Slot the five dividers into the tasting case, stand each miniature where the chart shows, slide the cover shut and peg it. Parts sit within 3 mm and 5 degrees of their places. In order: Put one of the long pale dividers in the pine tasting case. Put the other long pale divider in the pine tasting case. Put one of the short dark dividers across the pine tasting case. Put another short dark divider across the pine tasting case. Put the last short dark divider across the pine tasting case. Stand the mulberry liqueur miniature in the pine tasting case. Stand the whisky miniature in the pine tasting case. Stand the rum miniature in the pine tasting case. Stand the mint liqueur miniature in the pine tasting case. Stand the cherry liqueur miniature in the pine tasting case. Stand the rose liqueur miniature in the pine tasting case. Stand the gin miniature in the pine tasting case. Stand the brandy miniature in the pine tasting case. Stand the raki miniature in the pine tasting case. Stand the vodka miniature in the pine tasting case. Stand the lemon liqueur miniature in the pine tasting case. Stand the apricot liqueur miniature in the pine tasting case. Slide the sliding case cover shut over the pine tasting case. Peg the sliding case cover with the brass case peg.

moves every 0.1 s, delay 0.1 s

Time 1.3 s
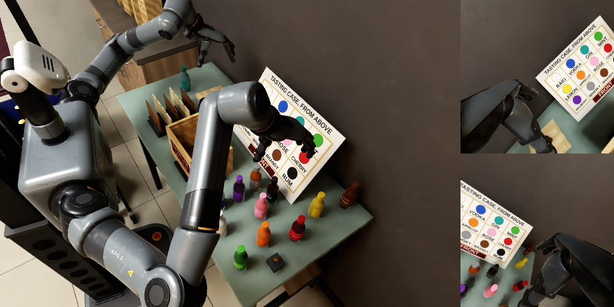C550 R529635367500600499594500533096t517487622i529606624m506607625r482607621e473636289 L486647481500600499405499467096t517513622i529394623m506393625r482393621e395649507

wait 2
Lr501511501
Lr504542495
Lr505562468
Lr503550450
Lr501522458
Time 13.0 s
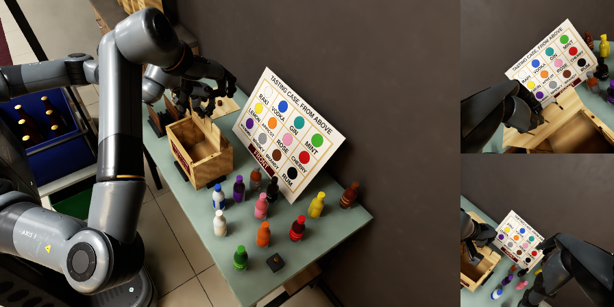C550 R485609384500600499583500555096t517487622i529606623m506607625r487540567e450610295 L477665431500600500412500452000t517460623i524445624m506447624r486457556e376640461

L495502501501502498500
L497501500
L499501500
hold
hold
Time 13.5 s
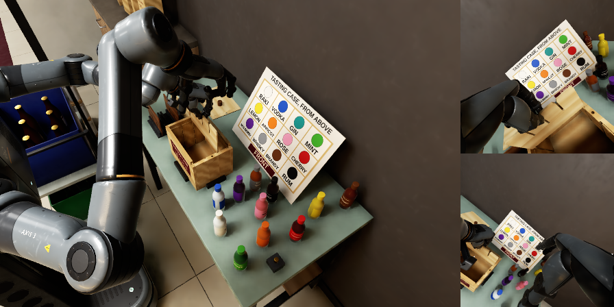C550 R485609384500600499583500555096t517487622i529606623m506607625r487540567e450610295 L475665431502600501411502454000t517460623i524445624m506447624r486457556e375641462

hold
L499500500
L499502500
L499504500
L499505500
L500505500
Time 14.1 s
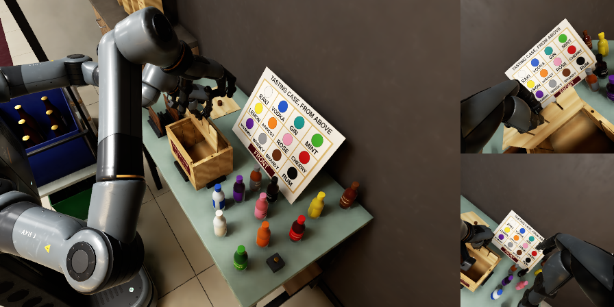C550 R485609384500600499583500555096t517487622i529606623m506607625r487540567e450610295 L475667431502600501411502454000t517460623i524446624m506447624r486457556e374642462

L500505500
hold
L499501500
hold
L500500500
hold
L500506499501501500500
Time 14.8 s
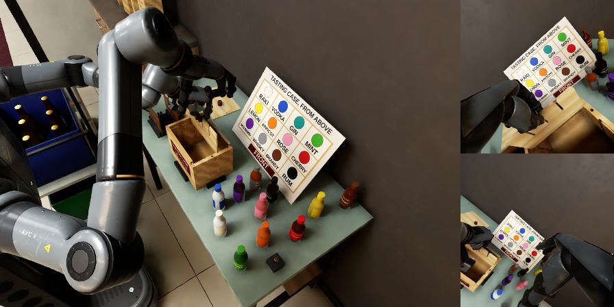C550 R485609384500600499583500555096t517487622i529606623m506607625r487540567e450610295 L475669431502600501411502454000t517460623i524445624m506447624r486457556e374643462

L499517500
L499528500
L500535500e494513500
L500537500501500498500e493514500
L499536500502501496500e491516500
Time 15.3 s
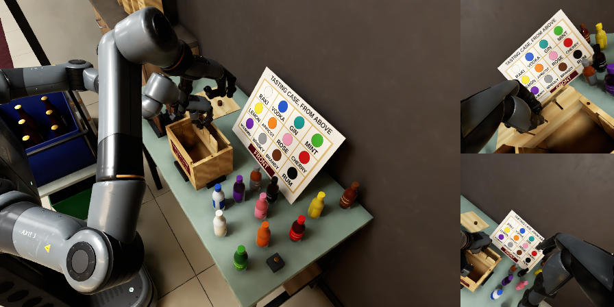C550 R485609384500600499583500555096t517487622i529606623m506607625r487540567e450610295 L475682431502600502411503454000t517460623i524445624m506447624r486457556e372649462

L498532499503501494500e490516500
L498526499505500491500
L498520499506500491500
L499515499504500494500
L499512499502500497500
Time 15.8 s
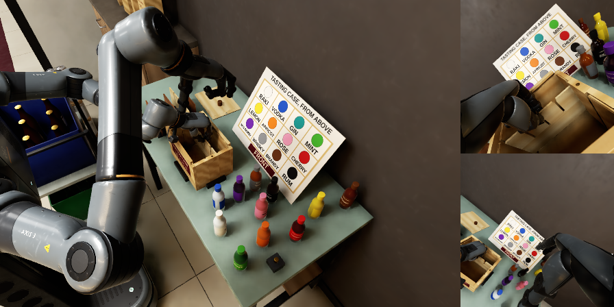C550 R485609384500600499583500555096t517487622i529606623m506607625r487540567e450610295 L475696431515598510412518455000t517460623i524445625m506447625r486457556e367657462

L500511499
L500508500
hold
hold
L500502500t505473487i499516493
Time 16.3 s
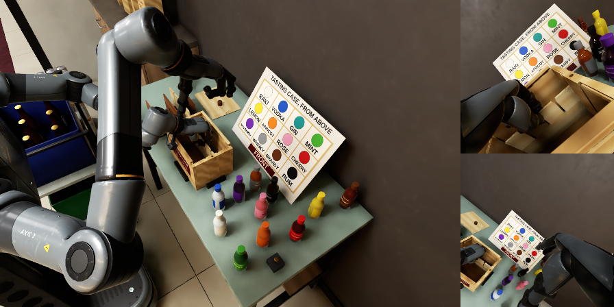C550 R485609384500600499583500555096t517487622i529606623m506607625r487540567e450610295 L475699431517598511413520456000t517460623i524444625m506446625r486457556e366658462

hold
Lt502486495i499508497m500508496
L500501500t499500500i500500501m500501500
Lt500501500i500499500m500499500
Lt500501500i500499500m500499500
Lt500502499i500498499m500498499
Lt500502499i500498499m500498499
L500494500t500506500i501495499m500493499r500501504
L500483500i500496500m500495500r500502506
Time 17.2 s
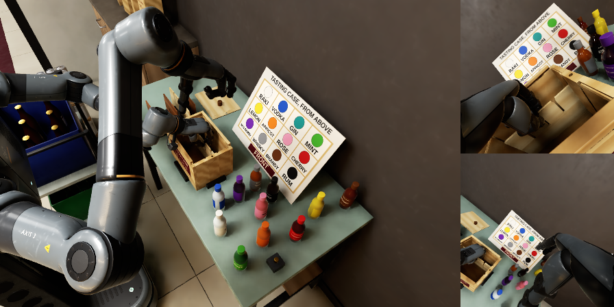C550 R485609384500600499583500555096t517487622i529606623m506607625r487540567e450610295 L475699431517598511413520456007t517464623i525441624m506442624r487458557e366658462

L500472500r500502508
L500464500e504484507
L497463506r500500504
L492469517499500501500
L486479528498500502500
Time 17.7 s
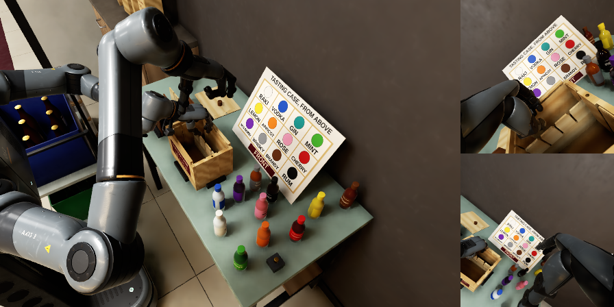C550 R485609383500600499583500555096t517487622i529606623m506607625r487540567e450610295 L473682434517598510412519456013t517468623i525438625m506438625r487460566e366651466

L481487539498499503500r500500501
L478493545498499504500e473491521
L478496546498499504500e471490520
L478497546497499504500e470492517
L477499546497499504500e471492515
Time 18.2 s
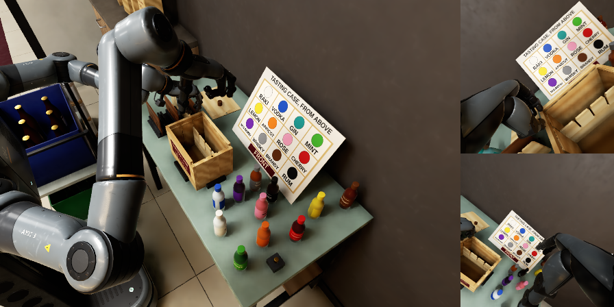C550 R485609384500600499583500555096t517487622i529606623m506607625r487540567e450610295 L462678458510599506412512454013t517468623i525438625m506438625r487460567e351647477

L477501545498500504500e471492513
L478503546498499504500e473492511
L478507546497499503500
L478511545497499503500
L480517540498499504500
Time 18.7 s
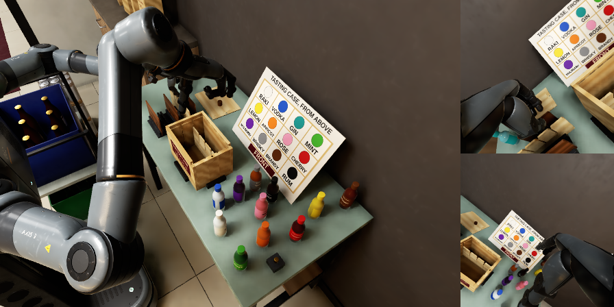C550 R485609384500600499583500555096t517487622i529606623m506607625r487540567e450610295 L449682486503600501412503452013t517468623i525438625m506438625r487460567e336643483

L484525533498499503500
L489528521499500502500
L495525510500500502500
L499516502500500501500
L500507500
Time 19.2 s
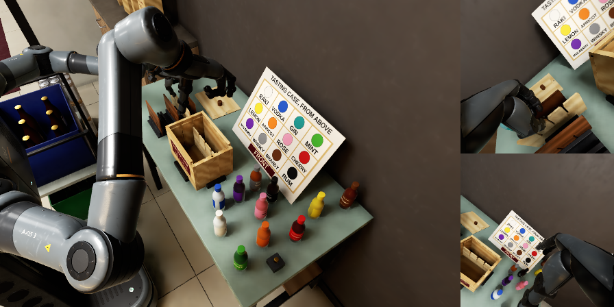C550 R485609384500600499583500555096t517487622i529606623m506607625r487540567e450610295 L445694493499600499412499452013t517468623i525438625m506438625r487460567e333646482

hold
hold
hold
L501506498
L501512497t500498500i500503500m500503500
L501514498500499500500t500496500i500505500m500505500
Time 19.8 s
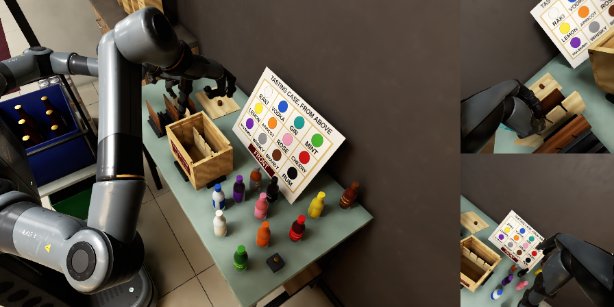C550 R485609384500600499583500555096t517487622i529606623m506607625r487540567e450610295 L446696493499600500412499452013t517468623i525438625m506438625r487460567e333648482

L500511499t500496500i500505500m500505500
L499507500t500496500i500505500m500505500
Lt500496500i500505500m500505500
L500500500t500496500i499505500m500505500
Lt501496499i500503499m500502499
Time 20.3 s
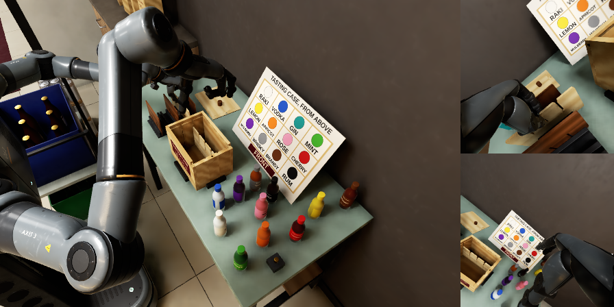C550 R485609384500600499583500555096t517487622i529606623m506607625r487540567e450610295 L446700493500600500413499452001t517463624i524445625m506446625r487460567e333649481

Lt502484494i499507497m500506496r500500498
Lt504474488i499512494m500511493r500500497
Lt504473487i499514494m500512493r500500497
Lt503473487i499515493m500514492r500500497
L500497500r500500497
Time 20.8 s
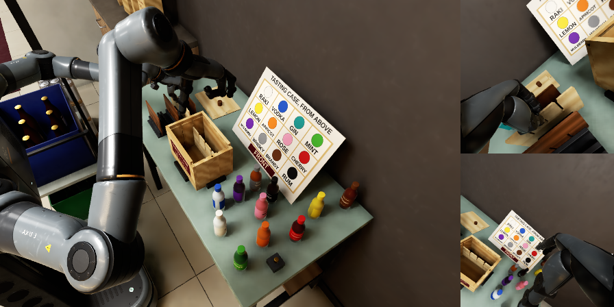C550 R485609384500600499583500555096t517487622i529606623m506607625r487540567e450610295 L446700493500600500413499452000t517461623i524446625m506447624r487460564e333649481

L500488500r500500497e499493502
L500477500r500500497e499487504
L500464499e500483505
L500454499r500499497
L501450497
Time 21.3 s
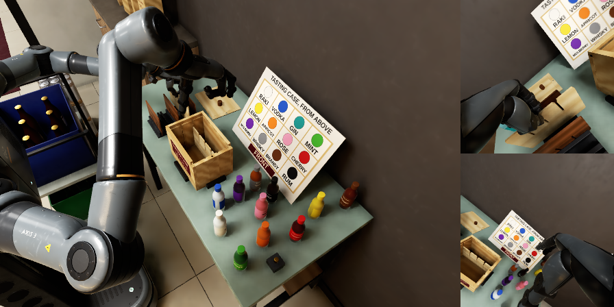C550 R485609384500600499583500555096t517487622i529606623m506607625r487540567e450610295 L446688493500600500412500452000t517461623i524446624m506447624r487460559e333642483

L503450492
L506453483r500499499
L509458475
L512465466
L513474459e521489497
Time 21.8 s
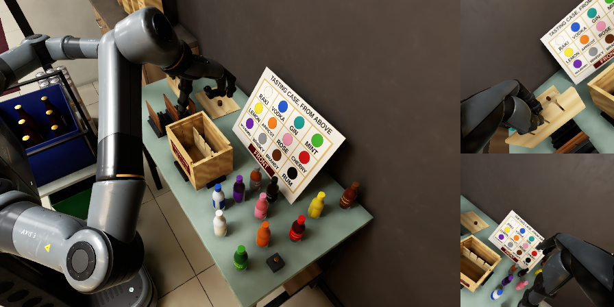C550 R485609384500600499583500555096t517487622i529606623m506607625r487540567e450610295 L448663484500600500412500452000t517460623i524446624m506447624r487458557e340635484

L514483454
L515490453499500500500
L516496452
L516500451
L516502451
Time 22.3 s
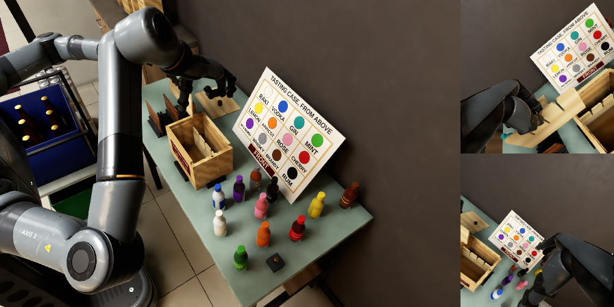C550 R485609384500600499583500555096t517487622i529606623m506607625r487540567e450610295 L456656458499600499412499452000t517460623i524446624m506447624r487458557e354634479

L516503452e531498484
L515504452
L515504452
L513507457
L511509466
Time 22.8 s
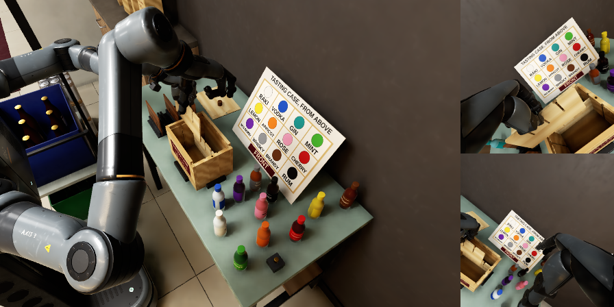C550 R485609384500600499583500555096t517487622i529606623m506607625r487540567e450610295 L464658432499600499412499452000t517460623i524446624m506447624r487458557e370634469

L506512479
L502513492
L499509499
L499503501
hold
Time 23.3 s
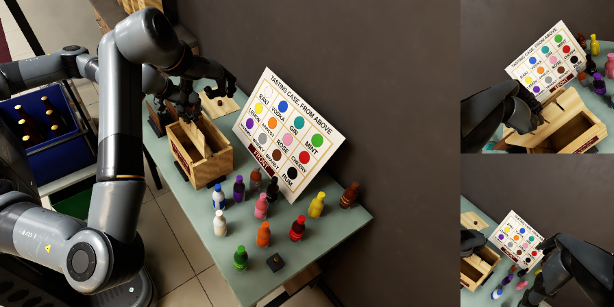C550 R485609384500600499583500555096t517487622i529606623m506607625r487540567e450610295 L466664424499600499412499452000t517460623i524446624m506447624r487458557e373637466

hold
L499501501501500499500
L497503502503500498500
L496504502503500497500
L497504502502499498500
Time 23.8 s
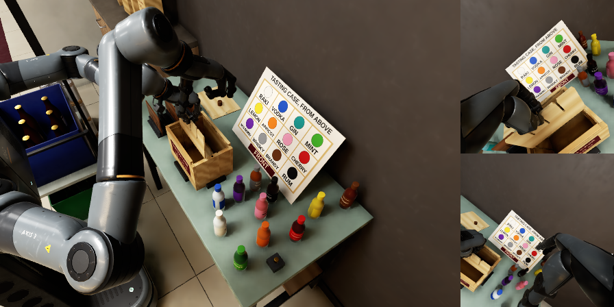C550 R485609384500600499583500555096t517487622i529606623m506607625r487540567e450610295 L466665425501600502412502452000t517460623i524446624m506447624r487458557e371637467

L498502501501499499500
L500500500
hold
hold
hold
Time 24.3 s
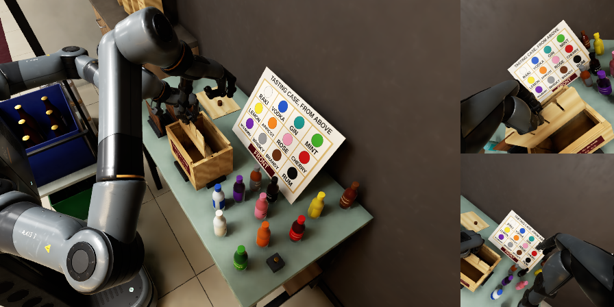C550 R485609384500600499583500555096t517487622i529606623m506607625r487540567e450610295 L465665425503600503413504451000t517460623i524446624m506447624r487458557e371638467

L499501500
L499503500500501499500
L500505501
L500505501
L499505500e499499501
L499507500
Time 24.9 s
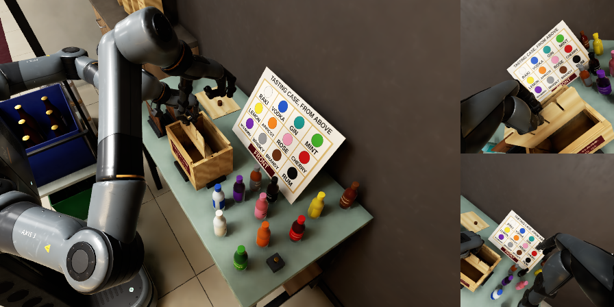C550 R485609384500600499583500555096t517487622i529606623m506607625r487540567e450610295 L465667425504600503413505452000t517460623i524446624m506447624r487458557e370638468

L500500500
hold
L501500501
hold
hold
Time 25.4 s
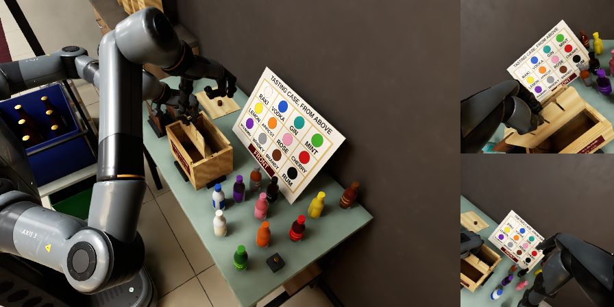C550 R485609384500600499583500555096t517487622i529606623m506607625r487540567e450610295 L465667426504600503413505452000t516460623i524446624m506447624r487458557e370638468

hold
L500496500
L500494500500499500500
hold
hold
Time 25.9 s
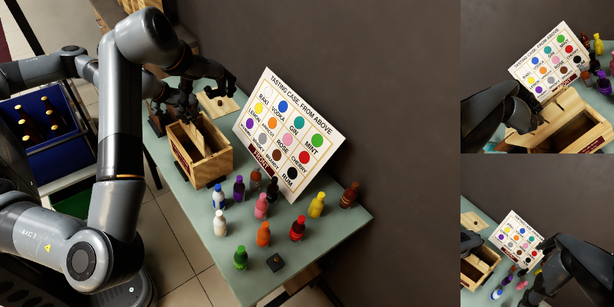C550 R485609384500600499583500555096t517487622i529606623m506607625r487540567e450610295 L465666425504600503413505451000t516460623i524446624m506447624r487458557e371637467

hold
hold
L500503500
L500505500
L500505500501500500500
L499505500
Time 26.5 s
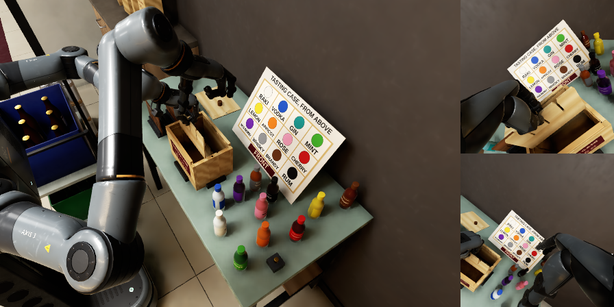C550 R485609384500600499583500555096t517487622i529606623m506607625r487540567e450610295 L465667425504600504413505451000t516460623i524446624m506447624r487458557e371638467

L499505500
L500504500
hold
hold
hold
L499511500
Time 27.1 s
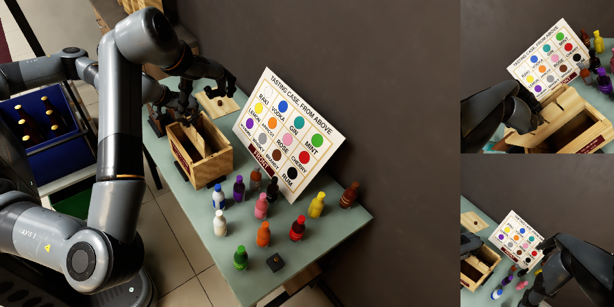C550 R485609384500600499583500555096t517487622i529606623m506607625r487540567e450610295 L465669425504600504413505451000t516460623i524446624m506447624r487458557e370639467

L499524500
L500533501499501500500
L500537501
L500536500498500502500
L501534500497500504500
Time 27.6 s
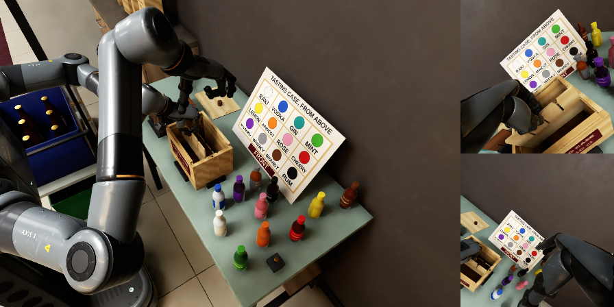C550 R485609384500600499583500555096t517487622i529606623m506607625r487540567e450610295 L465684426503600503413504451000t517460623i524446624m506447624r487458557e368647466

L501528501496500506500
L501523501494500509500
L501517501495500507500
L500512501497500504500
L499510501
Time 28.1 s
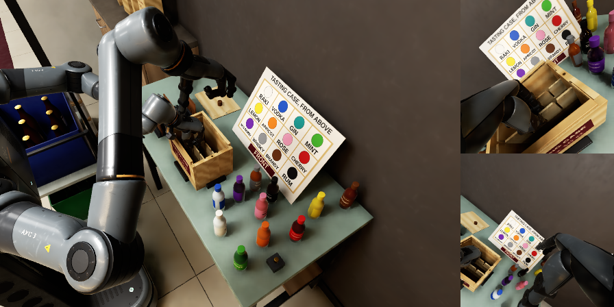C550 R485609384500600499583500555096t517487622i529606623m506607625r487540567e450610295 L465697426491599495413490452000t517461623i524446624m506447624r487458557e369650464

L499509500500500501500e500500500
L500506500
hold
hold
hold
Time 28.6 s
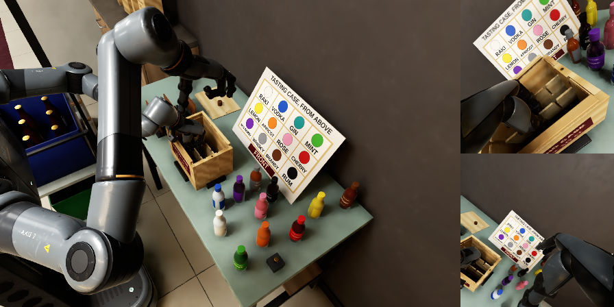C550 R485609384500600499583500555096t517487622i529606623m506607625r487540567e450610295 L465700426490599495413489452000t517461623i524446624m506447624r487458557e369650463

Lt502486495i499508497m500507497
L499501500t500499500i500501500m500501500
Lt500501500i500499500m500499500
Lt500501500i500498500m500498500
Lt500501499i500498499m500498499
L500499500t500502500i500497500m500497500
L500489500t500505500i501495500m500494500r500501504
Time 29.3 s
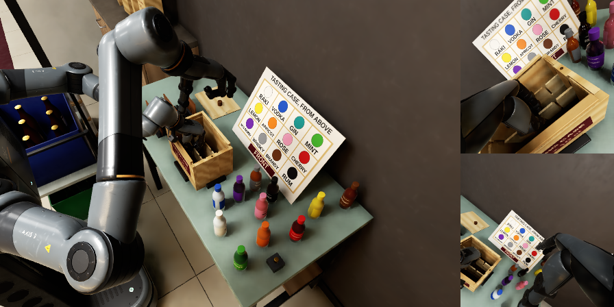C550 R485609384500600499583500555096t517487622i529606623m506607625r487540567e450610295 L465700426490599494413488452004t517464623i524443624m506444624r487458557e369651463

L500477500t500504500r500502506
L500467500t500502500r500502506
L499461501r500501505
L492466509i500499500r500500504
L483475518500500499500e484490517
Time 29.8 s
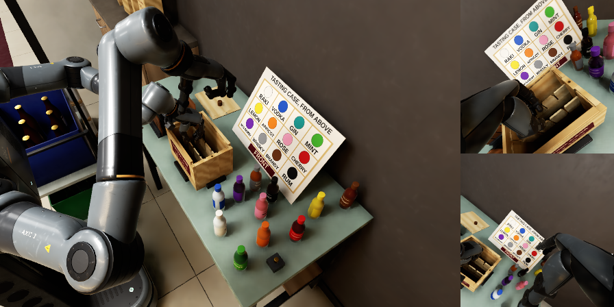C550 R485609383500600499583500555096t517487622i529606623m506607625r487540567e450610295 L464684427490599495413489452012t516468623i525439624m506439624r487460565e369645466

L474484528e472493523
L468489535501500499500e463497525
L465494537501500498500e458497524
L464497537501500498500
L465498537501500499500
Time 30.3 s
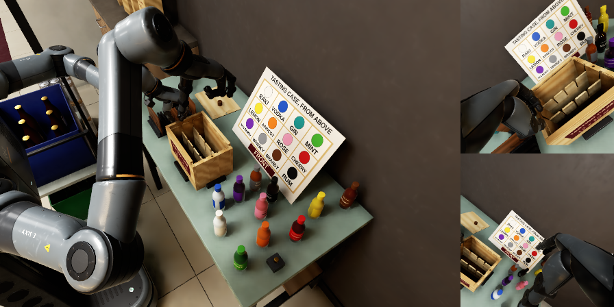C550 R485609384500600499583500555096t517487622i529606623m506607625r487540567e450610295 L447678446494600496413493452012t516468623i525438624m506439624r487460566e349642479

L465500537501500499500
L465502537501500499500
L465504537501500499500
L466508537501501498500
L467514535501501498500e453485501
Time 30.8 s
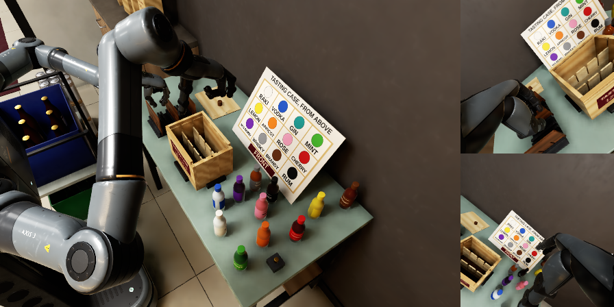C550 R485609384500600499583500555096t517487622i529606623m506607625r487540567e450610295 L429680467498600498412497452012t516468623i525438624m506439624r487460566e322638485

L471522530501500499500
L478528523501500499500
L488527513
L496521505
L500511500
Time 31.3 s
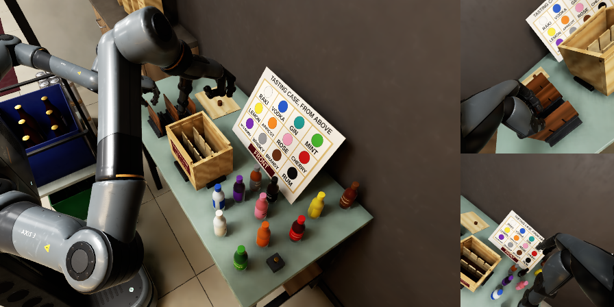C550 R485609384500600499583500555096t517487622i529606623m506607625r487540567e450610295 L419692477500600499412499452012t516468623i525438624m506439624r487460566e308637484

L500504499
hold
hold
L501506500
L502512500t500498500i500502500m500502500
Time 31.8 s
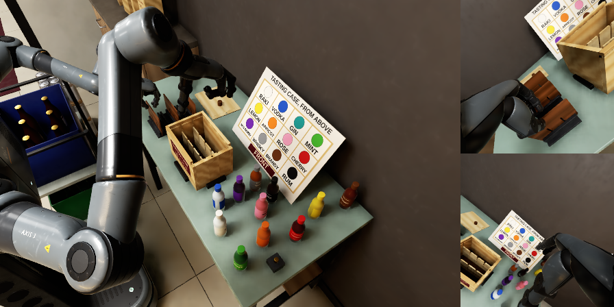C550 R485609384500600499583500555096t517487622i529606623m506607625r487540567e450610295 L420694477500600499412499452012t516468623i525438624m506439624r487460566e309638484

L501514500t500496500i500504500m500504500
L500511500
L500506499t500496500i500504500m500504500
Lt500497500i500504500m500504500
Lt500497500i500504500m500504500
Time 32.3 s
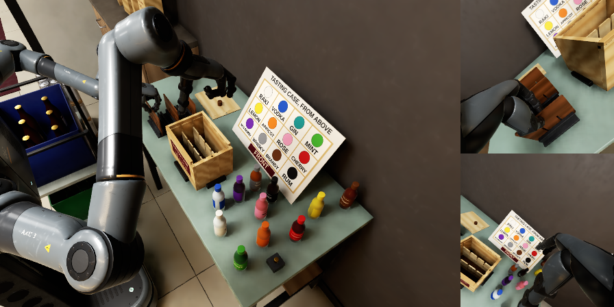C550 R485609384500600499583500555096t517487622i529606623m506607625r487540567e450610295 L420699477500600499412499452003t516463623i524443625m506444624r487460566e309641483

Lt500501500i500505500m500504500
Lt501495498i500502499m500501499
Lt502483494i499507497m500505497r500500498
Lt504472488i499511494m500510494r500500497
Lt504472488i499513494m500512494
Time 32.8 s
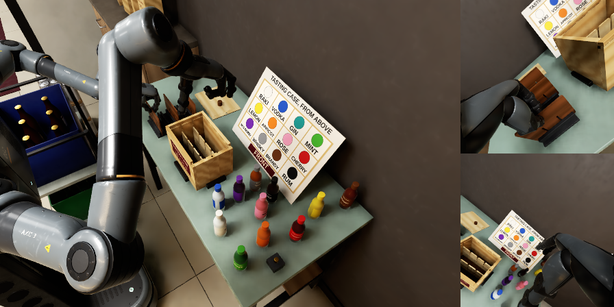C550 R485609384500600499583500555096t517487622i529606623m506607625r487540567e450610295 L420699477500600499412499452000t517461623i524445624m506446624r487460565e309641483

L500498500i499514494m500513493r500500497
L500487500r500500497
L500474500i499515494
L500460500r500500497
L502451498500502500500
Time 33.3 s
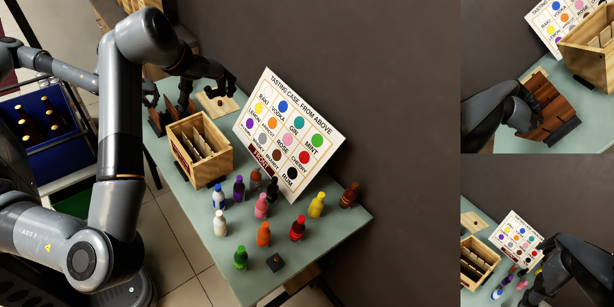C550 R485609384500600499583500555096t517487622i529606623m506607625r487540567e450610295 L420689477500600499412500452000t517460623i524445625m506446624r487460560e309636484

L507452494500509500500
L511458489500515499500i499515493r500499498e507480503
L515466485500518499500
L518472482500519499500
L521478479500519499500r500499499
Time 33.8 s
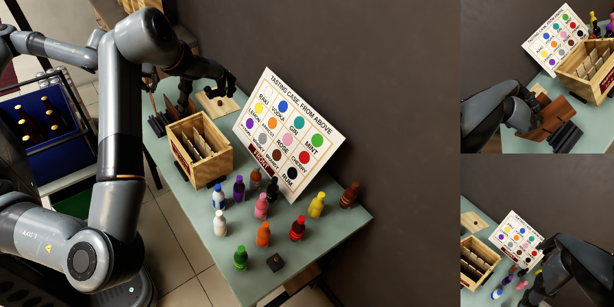C550 R485609384500600499583500555096t517487622i529606623m506607625r487540567e450611295 L426668470501600500403501478000t516460623i524445624m506446624r487459557e313628486

L523481478500519499500
L524484477500519500500
L525486476500519499500
L525489475500518499500
L525490475500518499500
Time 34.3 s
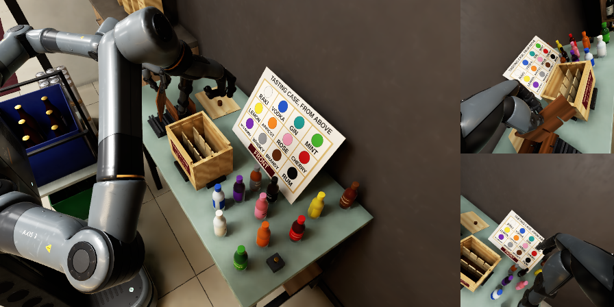C550 R485609384500600499583500555096t517487622i529606623m506607625r487540567e450611295 L439659457502600499401502514000t516460623i524445624m506446624r487458557e329630486

L525491475500519499500
L525493474500519499500
L526494474499519499500
L526494475499519499500e534498490
L526494474500519499500
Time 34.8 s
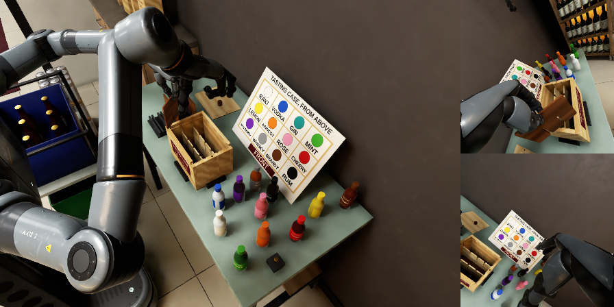C550 R485609384500600499583500555096t517487622i529606623m506607625r487540567e450610295 L453655443503600497413504549000t516460623i524445624m506446624r487458557e349631482

L526494474500518499500
L525496474499518499500
L526497474499519499500
L526498475500519499500
L526499475500518499500
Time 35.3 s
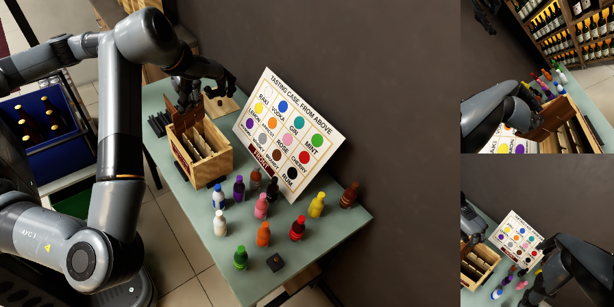C550 R485609384500600499583500555096t517487622i529606623m506607625r487540567e450610295 L467653428503600495436505577000t516460623i524445624m506446624r487458557e369630470

L524505475500515499500
L521511478500511499500
L513516487500506499500
L504517496
L500512501500500500500
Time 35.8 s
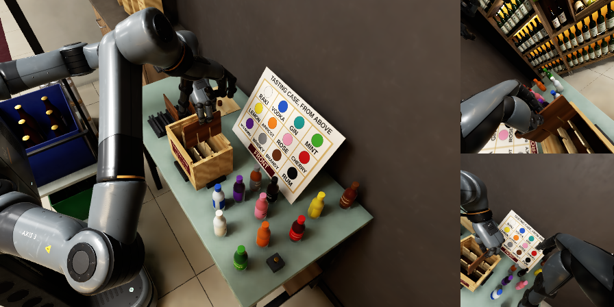C550 R485609383500600499583500555096t517487622i529606623m506607625r487540567e450610295 L476660419503600494451507587000t516460623i524445624m506446624r487458557e380631459

hold
hold
hold
hold
L499500500
